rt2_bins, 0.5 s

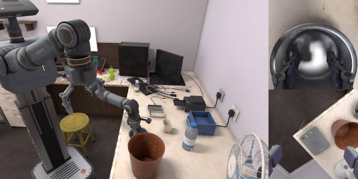R 617 23 477, 0 0 -100, 0 100 0, 106. L 565 353 34, 18 9 -98, 47 -88 0, 51. Camera 1025 -181 786, -59 63 -50, 73 68 0

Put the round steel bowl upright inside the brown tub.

0 128 128 128 128 128 128 0 128 128 128 128 128 128 69
